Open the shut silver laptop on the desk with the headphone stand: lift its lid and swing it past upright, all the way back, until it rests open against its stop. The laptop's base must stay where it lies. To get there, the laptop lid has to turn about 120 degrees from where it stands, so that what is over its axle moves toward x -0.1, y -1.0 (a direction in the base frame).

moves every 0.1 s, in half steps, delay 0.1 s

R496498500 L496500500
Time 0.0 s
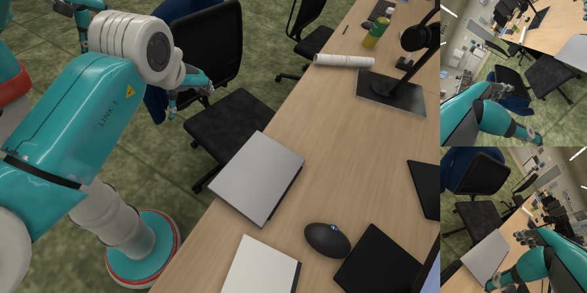C555 R494567320500600500555500584064t510492581i514569582m503570583r492570580l481569568e463538256 L456556345500600500445500416063t510508581i514431582m503430583r492430580l481431568e402549342

Rt505502501i500502499m500501500
Rt524517500i501506497m500506499r500503499
R498500498t538538491i502516491m500515497r499509497l498503498 L498498498
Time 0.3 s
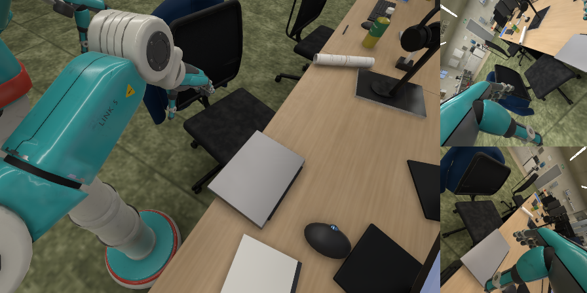C555 R494567320500600500555500584064t511493581i514570582m503570583r492570580l481569568e463538256 L455556345500600500445500416063t510508581i514431582m503430583r492430580l481431568e402549342

Rt533554478i503520486m500526489r498519490l496506496
Rt507558469i503518486m500523486r497520487l494511491
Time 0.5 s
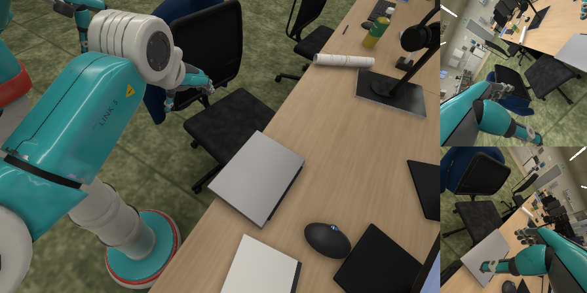C555 R494567320500600500555500584059t534508581i515577579m503577582r491574579l481569567e463538256 L456556345500600500445500416063t510508581i514431582m503430583r492430580l481431568e402549342

Rt490541476l494510490
R496498500i501504496m500506494r499507493l496507492
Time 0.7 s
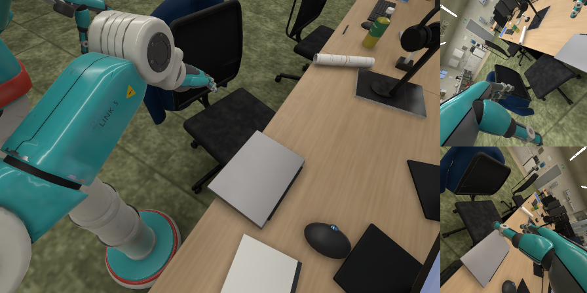C555 R494567320500600500555500584037t553546562i517590569m502595573r490588572l478575564e463538256 L456556345500600500446500416063t510508581i514431582m503430583r492430580l481431568e402549342

Rt491507497i500502498l498502497
Rt494503499i500502498r500502498l499502497
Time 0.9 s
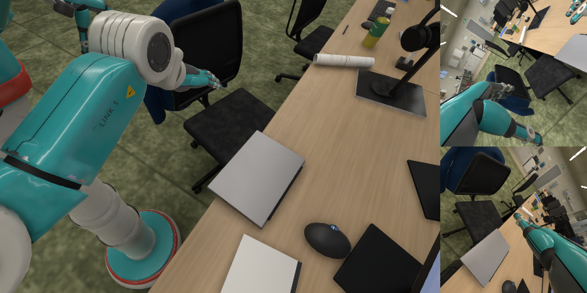C555 R494567320500600500555500584022t542565551i518594565m502600568r489594566l475579559e463538256 L456556345500600500446500416063t510508581i514431582m503430583r492430580l481431568e402549342

R496500498l499502498 L496502500
R496506498t498501500e500506500 L496506500e500508500
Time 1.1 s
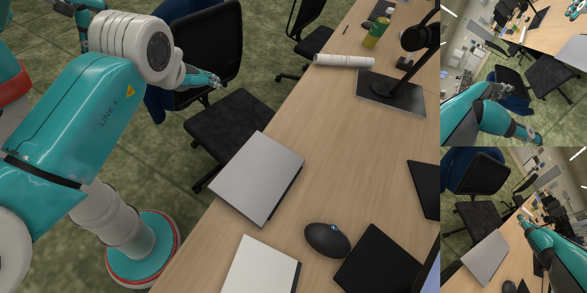C555 R494567320500600500555500584021t538567550i518595564m502602567r489595565l474579559e463538256 L456556345500600500446500416063t510508581i514431582m503430583r492430580l481431568e402549342

R498514500t500501499e502514500 L496514498e502516500
R498520500l500501498e504522500 L496520498e502522500
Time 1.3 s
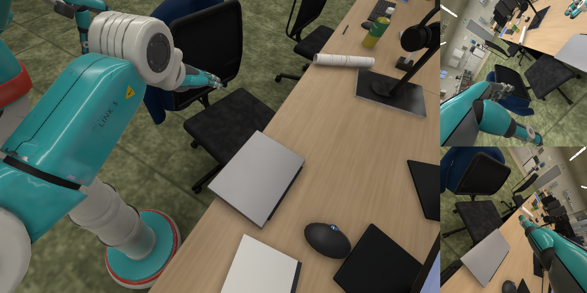C555 R494567320500600500555500584021t536568550i518596563m502601567r489596564l474581557e463538256 L456557345500600500445500416063t510508581i514431582m503430583r492430580l481431568e402549342

R496526500e502528500 L498526500e502528500
R496534498e502534498 L498534500e502536500
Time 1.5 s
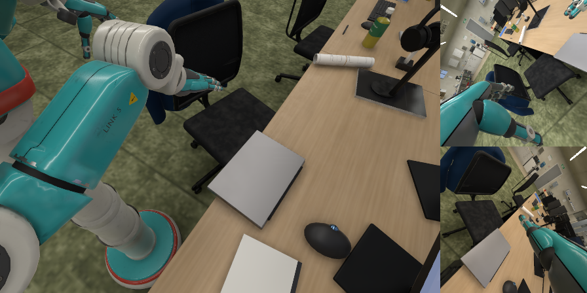C555 R494570320500600500554500584020t537569549i518596563m502601567r489596564l474581556e463540256 L455559345500600500446500416063t510508581i514431582m503430583r492430580l481431568e402552342

R496540498l500501499e502540498 L496542498e500542500
R498546500e500542500 L496548498e498544500
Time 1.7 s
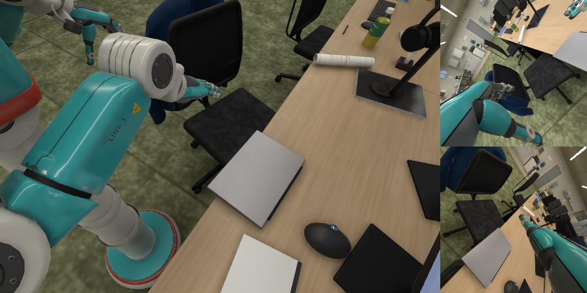C555 R494573320500600500554500584020t537569549i518596563m502601567r489596564l474581557e463544256 L456562345500600500445500416063t510508581i514431582m503430583r492430580l481431568e402555342

R498552500e498542500 L496552500e494544500
R496550500l500501498e498542500 L496550500e496544500
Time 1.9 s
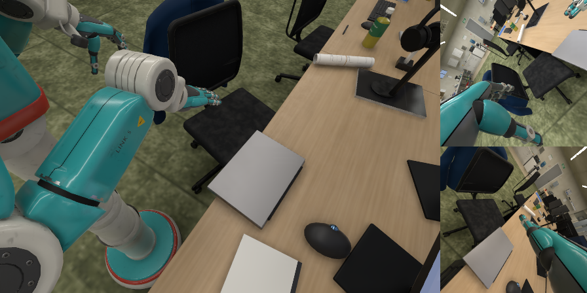C555 R494578320500600500554500584020t537569549i518596563m502601567r489596564l474581556e463548256 L456568345500600500446500416063t510508581i514431582m503430583r492430580l481431568e402560342

R496544498e500542500 L496542500e500544500
R496542498e502542500 L498542498e502544500
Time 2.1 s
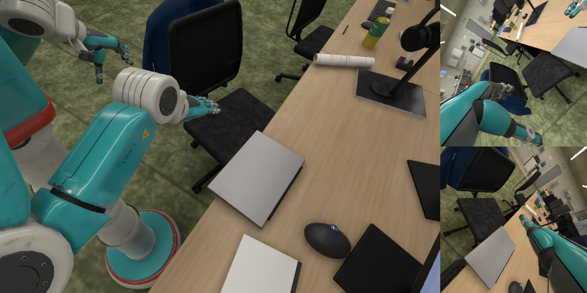C555 R494584320500600500554500584020t537569549i518596563m502601567r489596564l474582556e463553256 L455573345500600500446500416063t510508581i514431582m503430583r492430580l481431568e401565342

R498542498l500501499e502542500 L498542498e502544500
R498542500e502542500 L498542500e500544500
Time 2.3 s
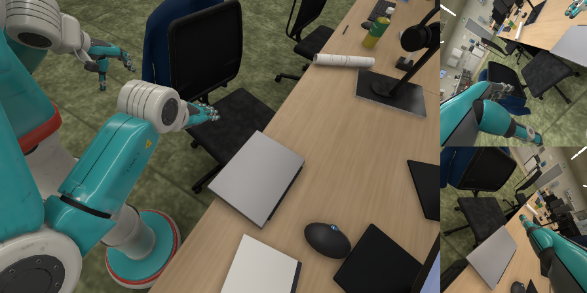C555 R494588320500600500555500584020t537569549i518596563m502601567r489596564l474581557e463557256 L455578345500600500446500416063t510508581i514431582m503430583r492430580l481431568e401569342

R498538500e502542500 L496540500e502542500
R496540500e502542500 L496542500e502544500
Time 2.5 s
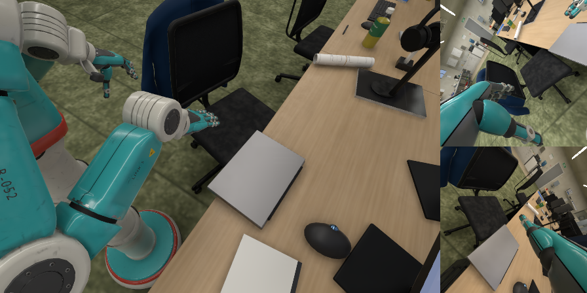C555 R494593320500600500554500584020t537569549i518596563m502601567r489596564l474582556e463562256 L456582345500600500446500416063t510508581i514431582m503430583r492430580l481431568e401574342

R496544500e500542500 L496544498e500544500
R496542498e500542500 L498542498e502544498
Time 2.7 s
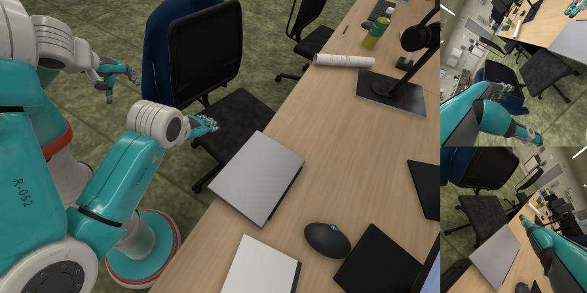C555 R494597320500600500555500584020t537569549i518596563m502601567r489596564l474582555e463566256 L455587345500600500446500416063t510508581i514431582m503430583r492430580l481431568e401578342

R498542498e500542500 L498542498e502544498
R498542498e502542500 L498542500e502544498
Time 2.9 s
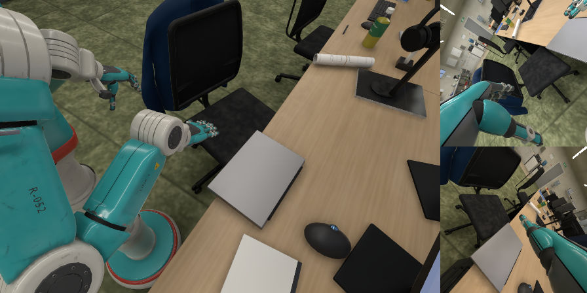C555 R494602320500600500554500584020t537569549i518596563m502601567r489596564l474582555e463571256 L455591345500600500445500416063t510508581i514431582m503430583r492430580l481431568e401583342

R498540500e502542500 L496540500e502544500
R496542500e502542500 L496542500e500544498
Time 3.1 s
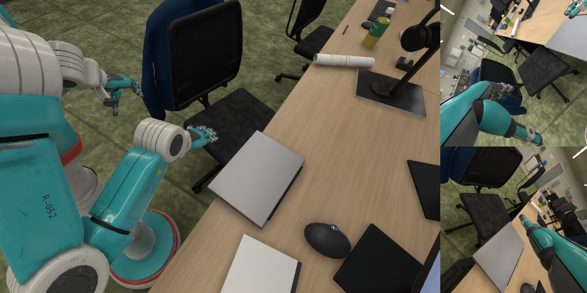C555 R494607319500600500555500584020t537569549i518596563m502601567r489596564l474582555e463575256 L456596345500600500445500416063t510508581i514431582m503430583r492430580l481431568e401588341

R496544500e502542500 L496544500e500544498
R496542500e502542500 L498542498e502544500
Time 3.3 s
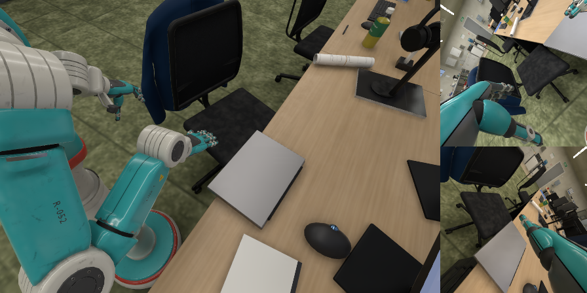C555 R494611320500600500555500584020t537569549i518596563m502601567r489596564l474582555e463579256 L455600345500600500445500416063t510508581i514431582m503430583r492430580l481431568e401592341

R498542498e500542500 L498544498e502544500
R498542498e500542500 L498542500e502544498
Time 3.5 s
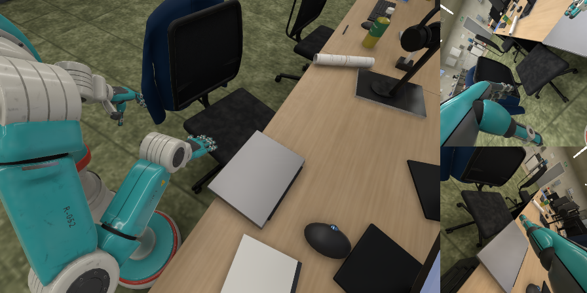C555 R494616320500600500555500584020t537569549i518596563m502601567r489596564l474582555e463584256 L455605345500600500446500416063t510508581i514431582m503430583r492430580l481431568e401597341

R498544500e500542500 L496544500e500544498
R498542500e502542502 L496544498498500500500e500544500
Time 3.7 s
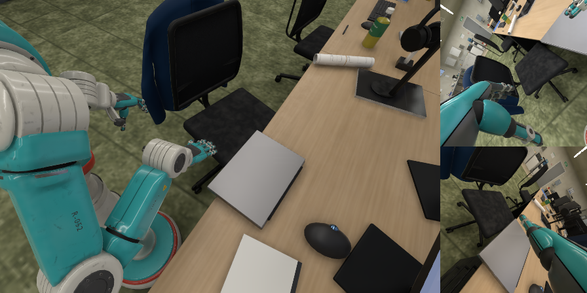C555 R494620319500600500555500584020t537569549i518596563m502601567r489596564l474582555e463588256 L456610345500600500446500416063t510508581i514431582m503430583r492430580l481431568e401602341

R498538500e502542500 L498542498e502544500
R496540500e502540500 L498544500e502544500
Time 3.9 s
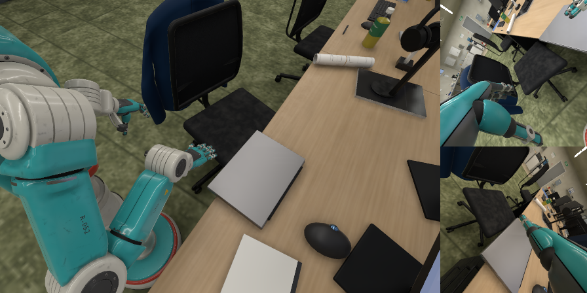C555 R494625320500600500555500584020t537569549i518596563m502601567r489596564l474582555e463593256 L455614345500600500446499416063t510508581i514431582m503430583r492430580l481431568e401606341

R496544500e500540500 L498546500498500500500e500544500
R498544498e500540500 L496546498498500502500e500544500
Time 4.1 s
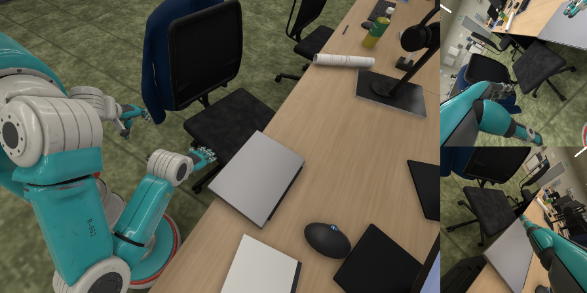C555 R494629320500600500555500584020t537569549i518596563m502601567r489596564l474582555e463597256 L456619345500600499446499416063t510508581i514431582m503430583r492430580l481431568e401611341

R498542498e500540500 L496546498e502544500
R498540500e502542500 L498544500e502544500
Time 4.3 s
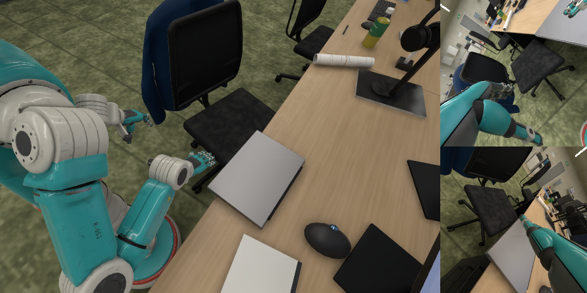C555 R494634320500600500555500584020t537569549i518596563m502601567r489596564l474582555e463601256 L455624345499600498446498416063t510508581i514431582m503430583r492430580l481431568e401616341

R498542500e502542502 L498546500498500500500e502544500
R498542500e500542500 L498546500e500544500
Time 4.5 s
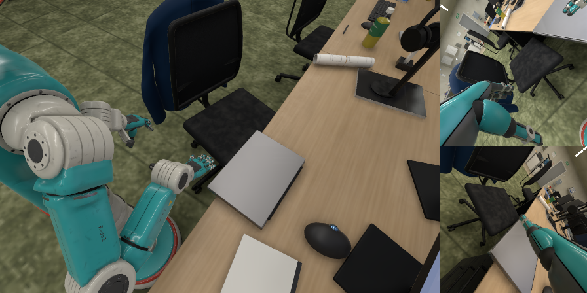C555 R494639320500600500554500584020t537569549i518596563m502601567r489596564l474582555e463605256 L455629345498600498446498416063t510508581i514431582m503430583r492430580l481431568e401620341

R496542498e500540500 L496546498498500502500e502544500
R496542498e500540500 L496544498498500502500e502544500
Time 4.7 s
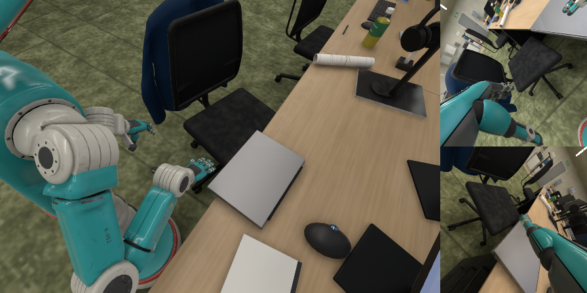C555 R494643320500600500554500584020t537569549i518596563m502601567r489596564l474582555e463610256 L455634345498600497446497416063t510508581i514431582m503430583r492430580l481431568e401625341

R498540498e502540500 L498544498e502544500
R498540500e502540502 L498546500498500500500e502544500
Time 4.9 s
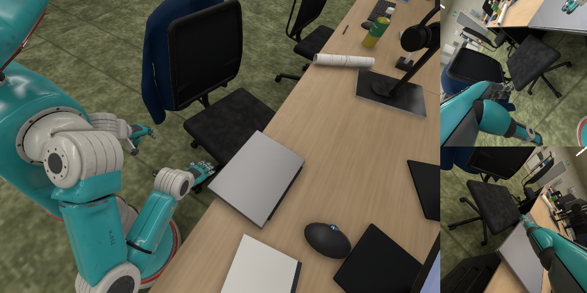C555 R494648320500600500555500584020t537569549i518596563m502601567r489596564l474582555e463614256 L455639345497600497446496416063t510508581i514431582m503430583r492430580l481431568e401630341

R498540500e504540500 L498544500e502544502
R500536500e506538500 L498538500498500500500e506544502
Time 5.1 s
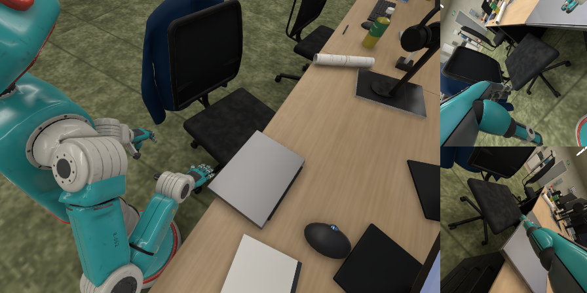C555 R494652320500600500555500584020t537569549i518596563m502601567r489596564l474582555e463618256 L455644345497600496446495416063t510508581i514431582m503430583r492430580l481431568e401634341

R500530500e508536500 L498530498498500500500e510540501
R498522500e504526500 L498522498e506528502
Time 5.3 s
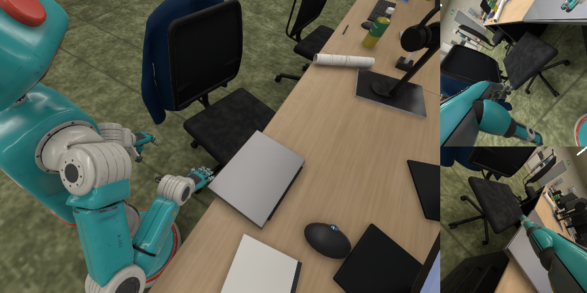C555 R494656320500600500555500584020t537569549i518596563m502601567r489596564l474582555e463622255 L455648345497600495446494416063t510508581i514431582m503430583r492430580l481431568e402639341

R498514498e502514500 L498514500e502516500
R498506498 L496508500
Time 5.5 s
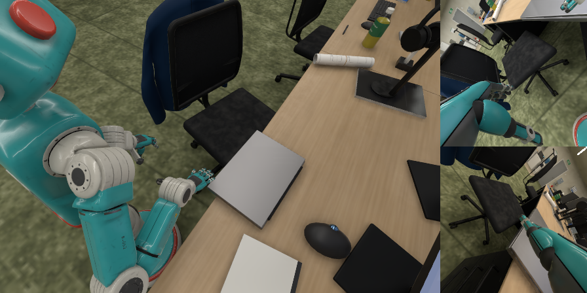C555 R494659320500600500554500584020t537569549i518596563m502601567r489596564l474582555e464625255 L455650344497600495446494416063t510508581i514431582m503430583r492430580l481431568e403642341

hold
hold
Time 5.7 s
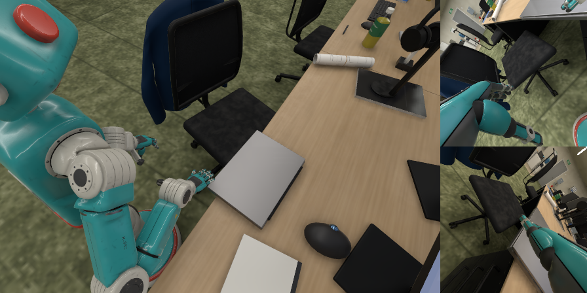C555 R494659320500600500554500584020t537569549i518596563m502601567r489596564l474582555e464626255 L455651344497600495446494416063t510508581i514431582m503430583r492430580l481431568e402643341

hold
R498504508500506498500 L496500504
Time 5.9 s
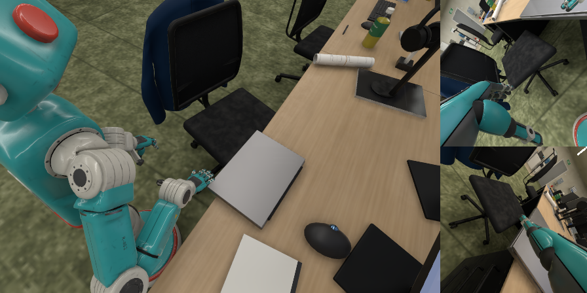C555 R494659319500600500554500584020t537569549i518596563m502601567r489596564l474582555e464626255 L455651344497600495446494416063t510508581i514431582m503430583r492430580l481431568e402643341

R499508516502514494500 L493500512
R500512526503522490500 L489502523
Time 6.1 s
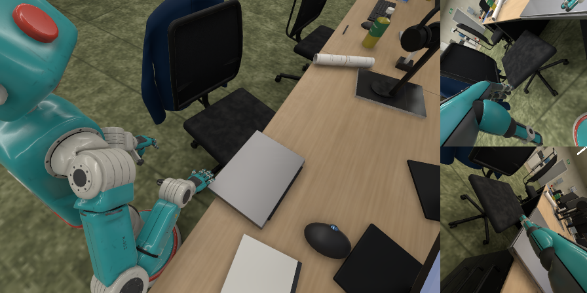C555 R494660320500600500556500583020t537569549i518596563m502601567r489596564l474582555e463627256 L455651345497600495446494416063t510508581i514431582m503430583r492430580l481431568e402643341

R502514532505528488500 L484504531
R502514538505532486500 L478506537
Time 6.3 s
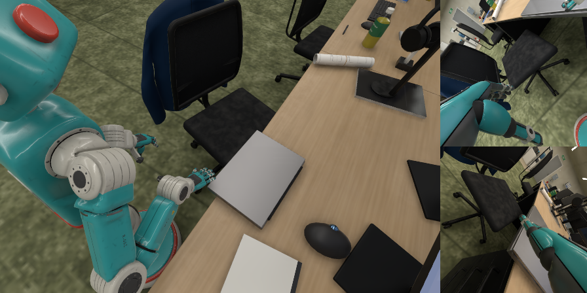C555 R494661323504600501562497578020t537569549i518596563m502601567r489596564l474582555e461630260 L454652347497600495446494416063t510508581i514431582m503430583r492430580l481431568e401643342

R501516542505534486500e466538558 L475506542
R501516544505534486500e476530558 L471506544
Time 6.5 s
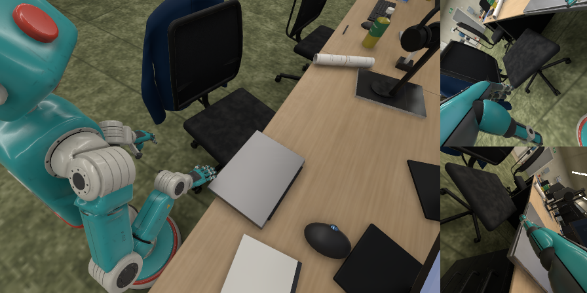C555 R495663327509600502570492571020t537569549i518596563m502601567r489596564l474582555e456635265 L452652351497600495446494416063t510508581i514431582m503430583r492430580l481431568e398643344

R503516544505532486500e481526555 L469506546
R505516544507532486500e485522557 L467506544
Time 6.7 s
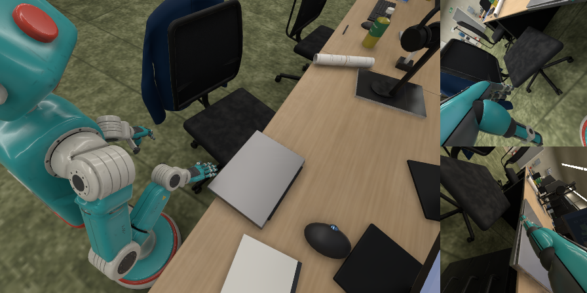C555 R496665331514599502578488561020t537569549i518596563m502601567r489596564l474582555e453638271 L450653356497600495446494416063t510508581i514431582m503430583r492430580l481431568e395643347

R505518544507534484500e490520559 L464508540
R505518544505534484500e496516560 L466508536
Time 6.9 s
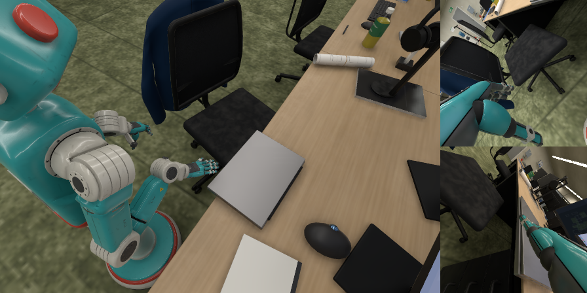C555 R496666336519598502584482551020t537569549i518596563m502601567r489596564l474582555e452640277 L446653361497600495446494416063t510508581i514431582m503430583r492430580l481431568e390642349

R507516544505534486500e502512560 L468506532
R509516544505534486500e508510562 L470504526
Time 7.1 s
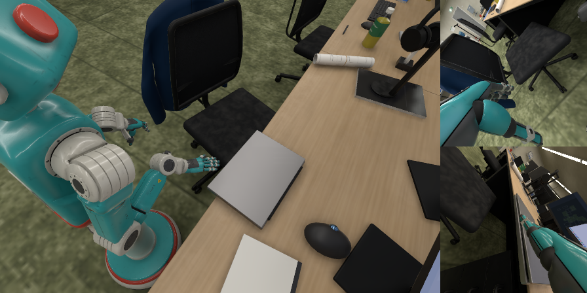C555 R497668341525597501589476540020t537569549i518596563m502601567r489596564l474582555e451642283 L443654365497600495446494416063t510508581i514431582m503430583r492430580l481431568e386641351

R511518541505532486500e514508561 L473504522
R511520541507532486500e520504563 L481504513
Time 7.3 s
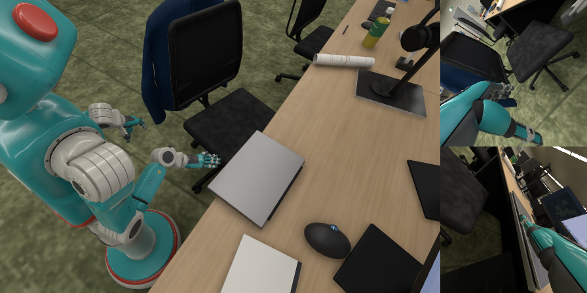C555 R498670346530595500591471528020t537569549i518596563m502601567r489596564l474582555e452643290 L440655368497600495446494416063t510508581i514431582m503430583r492430580l481431568e382640352

R512522539507534486500e524500567 L486502507
R514522537505534486500e526494569
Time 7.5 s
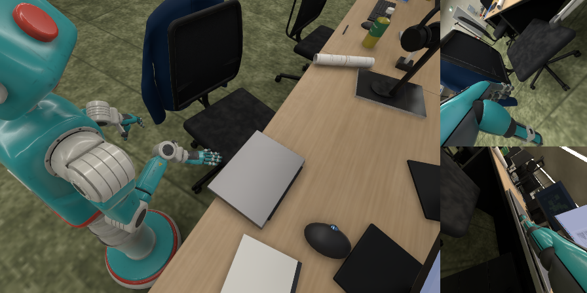C555 R499672350535594498592466517020t537569549i518596563m502601567r489596564l474582555e453644296 L437655370497600495446494416063t510508581i514431582m503430583r492430580l481431568e379639353

R518522535505532486500e528490570 L498500500
R518522529505530486500e530484570
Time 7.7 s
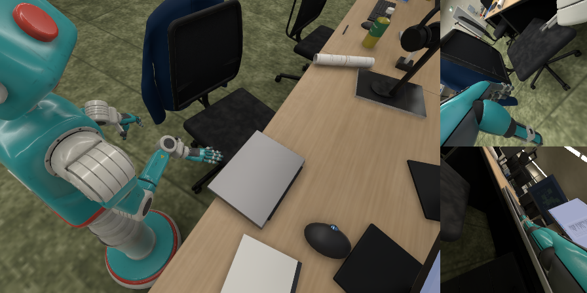C555 R501675354540592495592461505020t537569549i518596563m502601567r489596564l474582555e456643303 L437655370497600495446494416063t510508581i514431582m503430583r492430580l481431568e378639353

R517522523505528488500e530480566
R517520517505522490500e526476559
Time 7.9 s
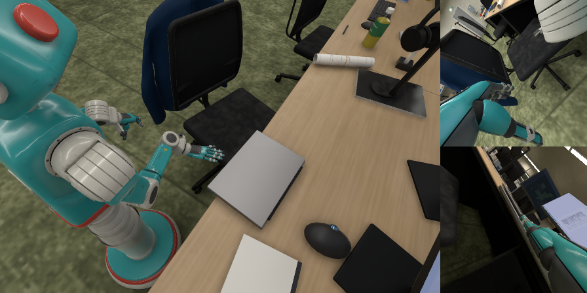C555 R503677358544590492589456494020t537569549i518596563m502601567r489596564l474582555e459642311 L437656370497600495446494416063t510508581i514431582m503430583r492430580l481431568e378639353

R515518509504516494500e521478549
R510514503502510496500e516482533
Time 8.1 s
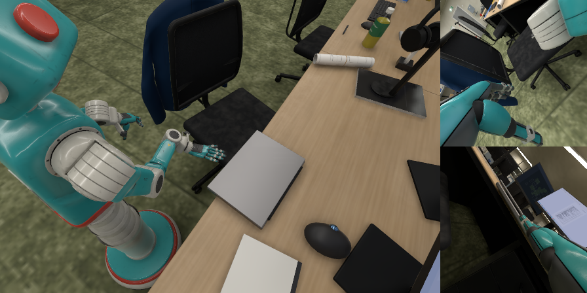C555 R505679360547588490587452485020t537569549i518596563m502601567r489596564l474582555e462640317 L437656370497600495446494416063t510508581i514431582m503430583r492430580l481431568e378639353

R508510498e513490519
R506506496
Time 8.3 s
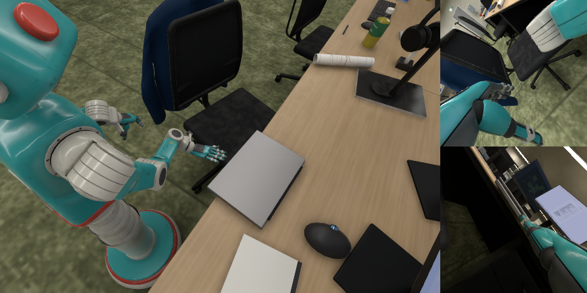C555 R506681361548587488585451482020t537569549i518596563m502601567r489596564l474582555e463638320 L437656370497600495446494416063t510508581i514431582m503430583r492430580l481431568e378639353

hold
hold
